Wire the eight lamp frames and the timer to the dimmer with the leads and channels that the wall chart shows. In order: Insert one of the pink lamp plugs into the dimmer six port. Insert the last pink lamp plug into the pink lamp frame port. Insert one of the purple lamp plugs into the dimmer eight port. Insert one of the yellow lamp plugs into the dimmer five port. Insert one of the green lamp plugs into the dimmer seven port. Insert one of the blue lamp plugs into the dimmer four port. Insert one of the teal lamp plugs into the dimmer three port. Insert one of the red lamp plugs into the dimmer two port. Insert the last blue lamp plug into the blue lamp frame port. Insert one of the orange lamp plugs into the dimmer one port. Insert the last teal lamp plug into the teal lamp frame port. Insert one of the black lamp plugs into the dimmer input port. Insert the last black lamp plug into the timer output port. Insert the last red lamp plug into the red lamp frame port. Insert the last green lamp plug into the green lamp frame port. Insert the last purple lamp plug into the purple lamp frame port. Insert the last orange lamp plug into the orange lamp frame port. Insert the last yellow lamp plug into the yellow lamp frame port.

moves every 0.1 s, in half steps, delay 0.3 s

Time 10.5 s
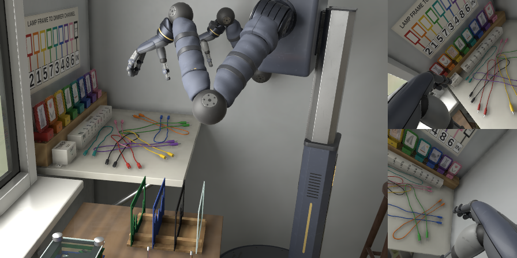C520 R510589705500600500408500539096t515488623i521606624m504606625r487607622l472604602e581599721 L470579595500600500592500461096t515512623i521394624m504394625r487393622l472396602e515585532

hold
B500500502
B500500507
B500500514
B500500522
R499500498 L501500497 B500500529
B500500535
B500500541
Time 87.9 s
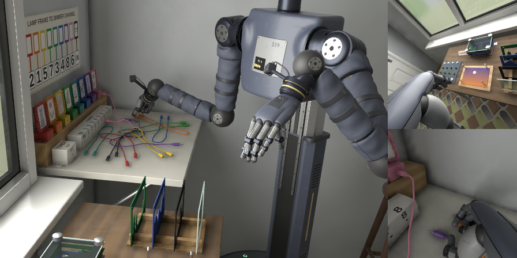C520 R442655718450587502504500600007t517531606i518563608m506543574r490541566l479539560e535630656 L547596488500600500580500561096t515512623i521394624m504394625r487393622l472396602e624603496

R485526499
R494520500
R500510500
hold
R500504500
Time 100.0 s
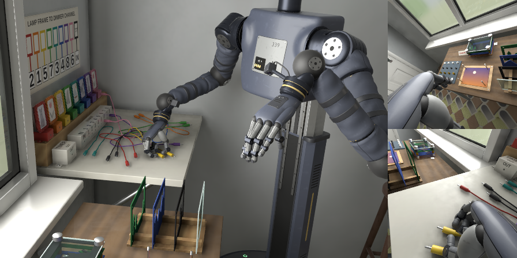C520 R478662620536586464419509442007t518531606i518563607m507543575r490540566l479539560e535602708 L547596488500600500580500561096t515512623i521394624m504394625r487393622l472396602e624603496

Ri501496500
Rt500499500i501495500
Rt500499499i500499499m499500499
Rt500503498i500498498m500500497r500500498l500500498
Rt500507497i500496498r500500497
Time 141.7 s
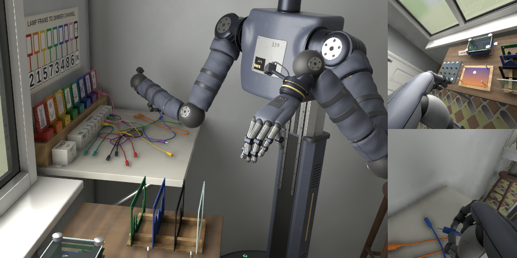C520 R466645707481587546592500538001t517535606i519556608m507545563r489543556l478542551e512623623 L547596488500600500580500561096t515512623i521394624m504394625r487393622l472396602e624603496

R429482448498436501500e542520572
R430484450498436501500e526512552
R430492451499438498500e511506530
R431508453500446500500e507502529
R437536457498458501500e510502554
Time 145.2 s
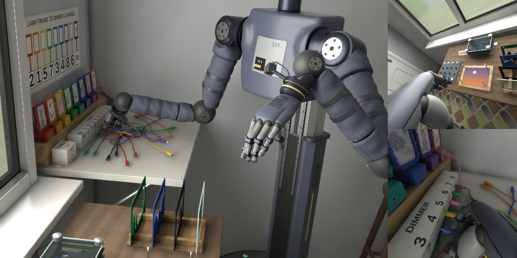C520 R417658678449586509517500599001t517535606i519556608m507545563r489543556l478542551e517627655 L547596488500600500580500561096t515512623i521394624m504394625r487393622l472396602e624603496

hold
hold
R498500501
R496500500500502500500t502515493i503487492m500500501
R494500500500504500500t503518490i504484489
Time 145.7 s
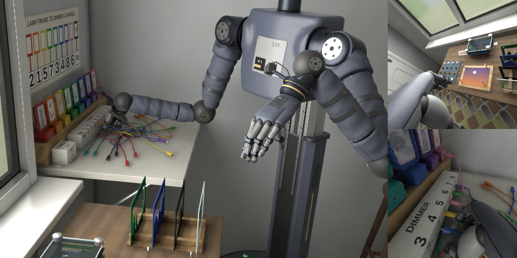C520 R417658678449586509517500599001t517535606i519556608m507545562r489543556l478542551e517627655 L547596488500600500580500561096t515512623i521394624m504394625r487393622l472396602e624603496

R494500500500504500500
R492500501500504500500i504483489
R490500502500506500500
R488500502500506500500
R490500502500506500500
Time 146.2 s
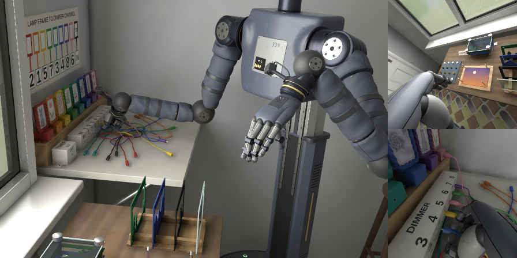C520 R417658678449586510520500598000t517535606i519556608m507545563r489543556l478542551e516627654 L547596488500600500580500561096t515512623i521394624m504394625r487393622l472396602e624603496

R488498502500506500500
R486500503500506500500
R484500502500508500500
R482500503500508500500
R478500504
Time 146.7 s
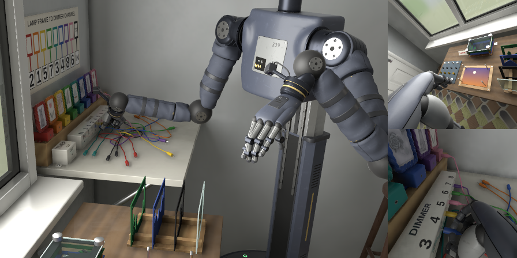C520 R415658678450586513525500597000t516535606i518556608m507545563r489543556l478542551e513626652 L547596488500600500580500561096t515512623i521394624m504394625r487393622l472396602e624603496

R475500503
R477500502
R479500501
R479500501
hold
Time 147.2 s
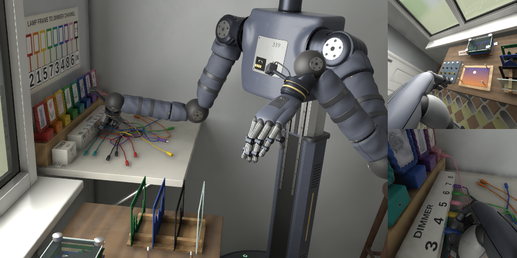C520 R414658678451586515529500596000t515536605i518556608m507545563r489543556l478542551e509625651 L547596488500600500580500560096t515512623i521394624m504394625r487393622l472396602e624603496

hold
hold
hold
hold
hold
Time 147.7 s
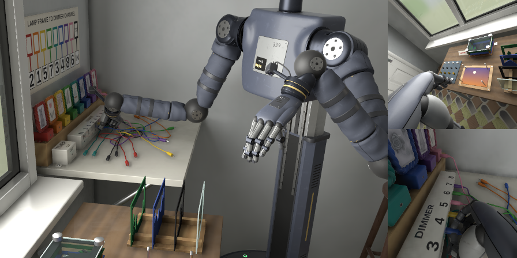C520 R413658678451586515529500596000t514536605i518556609m507545563r489543556l478542551e509625650 L547596488500600500580500560096t515512623i521394624m504394625r487393622l472396602e624603496

hold
Rt505514493i503485491
R485500501t502505498i501494497
R490500502t500499500i500501500
R496500500t501498500i500502500
R504502499t501496501i500503500
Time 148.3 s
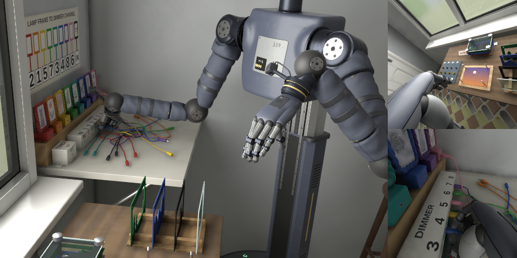C520 R413658678451586515529500596000t513536605i519557609m507545563r489543556l478542551e509625650 L547596488500600500580500561096t515512623i521394624m504394625r487393622l472396602e624603496

R508502499t500495502i499503500
R508502499t501497500i499505499m500499504r500499502l500500502
R504500500t502499500i499505499m500499507r500498506l501498505
R504498500t503500500m500499507r500499504l501497504
R507490502m499500506l501498504
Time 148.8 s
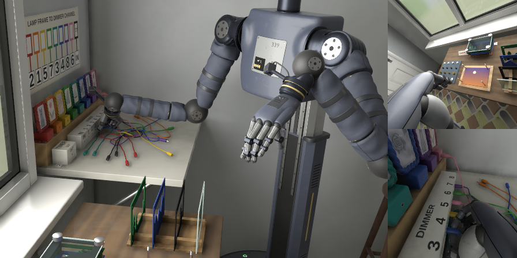C520 R413658677451586515529500596006t514531606i518560608m507545563r489543556l478542551e510625650 L547596488500600500580500561096t515512623i521394624m504394625r487393622l472396602e624603496

R514476497500498500500r501498503l500500503
R519460489500494500500t501500500m500500503r501498504e516506509
R524442472500484500500i500499500l500500502e523506511
R525430459502474499500i500498500r500500502e528506511
R523428447502464499500r499501502l501499501e526506514
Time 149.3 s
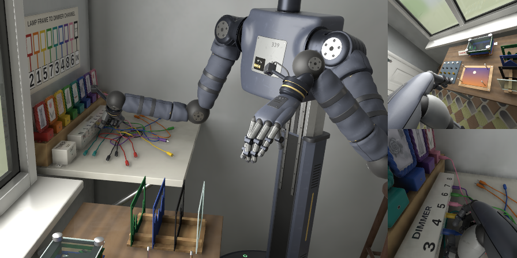C520 R416654677451586514528500596008t517531606i517565608m506543573r490540563l478540557e513626651 L547596489500600500580500561096t515512623i521394624m504394625r487393622l472396602e624603496

R517434442502458499500e524506519
R509454445502448499500e528504530
R503476450504440499500e533500543
R499492451504436500500e533496554
R497500452503434501500e530492562
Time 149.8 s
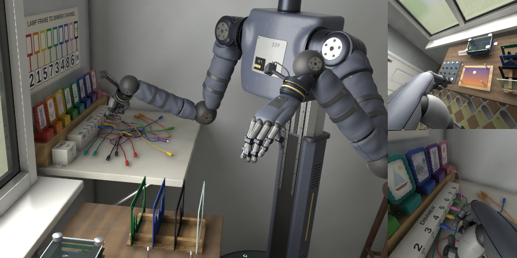C520 R421636664449586500497498600007t517531606i518563608m507543574r490540566l479539559e520628656 L547596488500600500580500561096t515512623i521394624m504394625r487393622l472396602e624603496

R495502453503432501500e525486567
R493500453501432502500e516480571
R493500453501432502500e507472574
R493502453501432504500e497466576
R493502453501432504500
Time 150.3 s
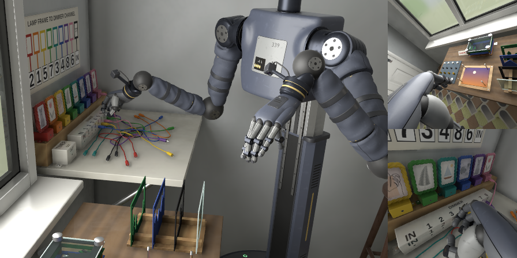C520 R421635649457586473440495580007t517531606i518563608m507543574r490540566l479539559e527625673 L547596488500600500580500561096t515512623i521394624m504394625r487393622l472396602e624603496

R493502453501432504500
R492510456499438503500
R493520458499448503500
R496540467499464503500
R497556475498480501500
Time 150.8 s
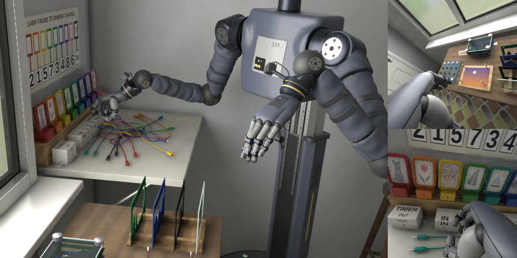C520 R421635635479586454404491528007t517531606i518563608m507543574r490540566l479539559e522614692 L547596488500600500580500561096t515512623i521394624m504394625r487393622l472396602e624603496

R497564480500488500500
R497562482500492500500
R500550487500496500500
R500532494498498501500
R501514497
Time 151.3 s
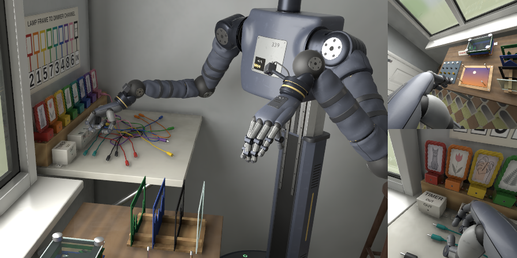C520 R420648627491586450400491503007t517531606i518563608m507543574r490540566l479539559e518612693 L547596488500600500580500561096t515512623i521394624m504394625r487393622l472396602e624603496

hold
R500500500
hold
R499502498
R494508489502498499500
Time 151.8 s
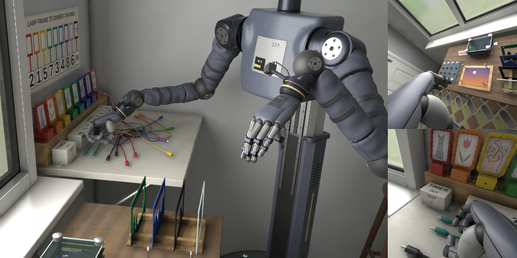C520 R421654625491586450400490501007t517531606i518563608m507543574r490540566l479539559e518613691 L547596488500600500580500561096t515512623i521394624m504394625r487393622l472396602e624603496

R490516480
R487524477501498502500
R490528478501498502500
R494522485500498500500
R502514495
R511506500
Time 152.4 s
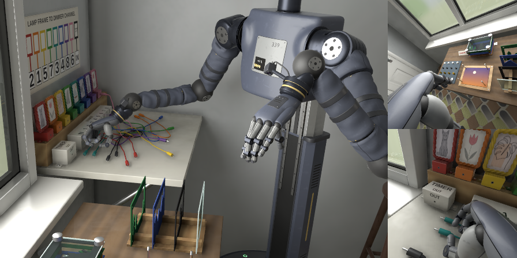C520 R418659621492586450400490499007t517531606i518563608m507543574r490540566l479539559e515615687 L547596488500600500580500561096t515512623i521394624m504394625r487393622l472396602e624603496

R517504500
R513506500
R506506500
R500508500
R496510500
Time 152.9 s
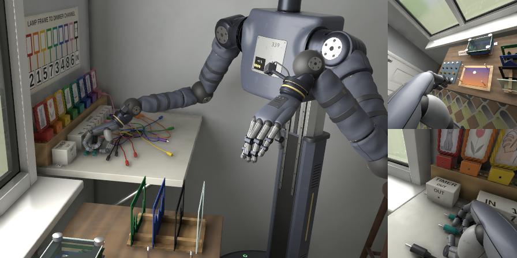C520 R420661620492586450400490499007t517531606i518563608m507543574r490540566l479539559e517616686 L547596488500600500580500561096t515512623i521394624m504394625r487393622l472396602e624603496

hold
hold
R498506501
Rt499499501
hold
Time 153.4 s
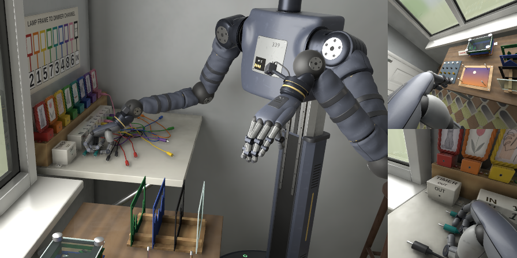C520 R420662620492586450401490499007t518531606i518563608m507543574r490540566l479539559e517616686 L547596488500600500580500561096t515512623i521394624m504394625r487393622l472396602e624603496

hold
Rt499499502
Rt499504501i500495500
hold
Rt499504500i500495500
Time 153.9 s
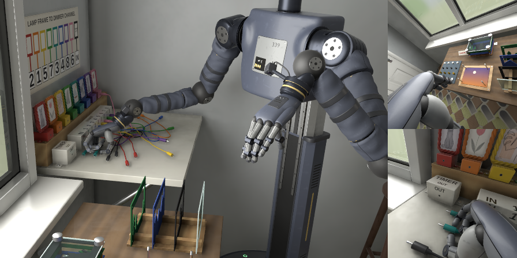C520 R420662620492586450400490499007t518531606i518563608m507543574r490540566l479539559e517616686 L547596488500600500580500561096t515512623i521394624m504394625r487393622l472396602e624603496

Ri501495500
Rt499499501i500499500
Rt499499499i500498498m500500499r500500499
Rt500502498i501496497m500500497r500500497l500500498
Rt500504498i501494497l501500497
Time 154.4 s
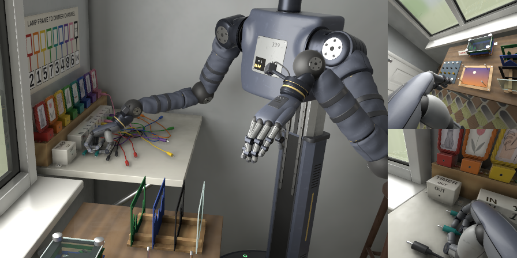C520 R420662620492586450400490499001t518535606i518558608m507543574r490540566l479539559e517616686 L547596488500600500580500561096t515512623i521394624m504394625r487393622l472396602e624603496

Rm500500497r500500497
Rt500506499i501494498m500500497r500500497l501501497
Rt500506498m500500497r500500497
Ri501494497m500500497r500500497l500500498
Rm500500497r500501497l500500498
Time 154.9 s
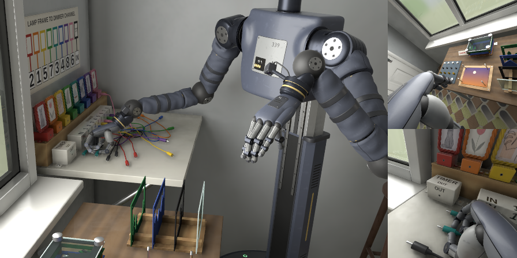C520 R420663620492586450400490499000t519535605i519557607m507543571r490540563l479539557e517616686 L547596488500600500580500561096t515512623i521394624m504394625r487393622l472396602e624603496

R501500502t500508497i502492496m500500497l500500498
R501490502m500500497r500501498l500501498
R500470506500506500500i501492496r500501498
R500446513500514500500t500505498i500495498m500501498l500501499
R505428526499528498500t500503498i500496498r500501499l500501499
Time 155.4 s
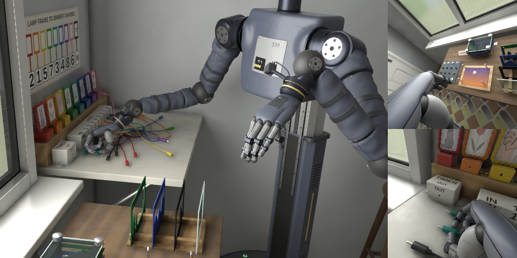C520 R420662620492586450400491499000t518535606i519557608m507543566r490541558l479540553e517616686 L547596488500600500580500561096t515512623i521394624m504394625r487393622l472396602e624603496

R508412540501544497500t501504498i501495498m500501499r500501499e536522476
R511412551501556497500t501505498i501494497r500501499e533528462
R508420557499562496500t501506497r499501499e522530451
R508440557499564496500t500508496i501493496e512528442
R508466555500566496500t501509496i502492496e508526435
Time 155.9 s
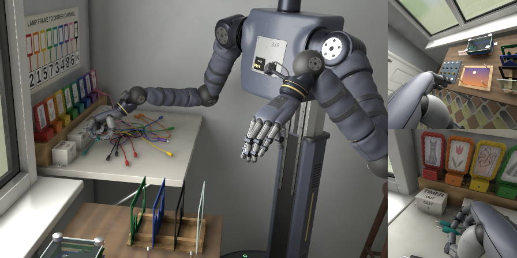C520 R421644627481587454403492525000t518535606i519556608m507545563r490542556l478541551e524621682 L547596488500600500580500561096t515512623i521394624m504394625r487393622l472396602e624603496

R510486554500566496500t501509495i502491495e503524433
R509496552499566496500e496520433
R506500551497568497500e488516434
R506502551497568497500e478508442
R506506551499566496500e470500471
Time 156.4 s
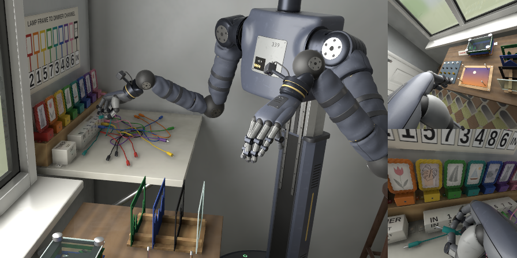C520 R423633643460587471434495575000t518535606i519556608m507545563r489543556l478541551e527627665 L547596488500600500580500561096t515512623i521394624m504394625r487393622l472396602e624603496

R504514550499562496500e467496480
R503532548499554498500e480500475
R504558544497542499500e498502484
R501576538497530499500t501508496i501492495e500498513
R493582533500520500500t501505498i500495497e499498520
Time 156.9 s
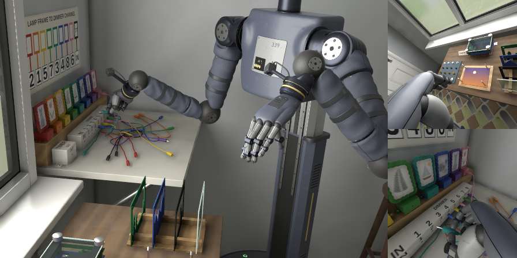C520 R424636658452588496489499599000t518535606i519556608m507545563r489543556l478541551e521628655 L547596488500600500580500561096t515512623i521394624m504394625r487393622l472396602e624603496

R485572523500512500500t501506497e494498507
R477552513t501507497i501493496
R477530507t501508496
R484514502t501509496i502492495e488500485
R491504499500500500500t501508497e494502483
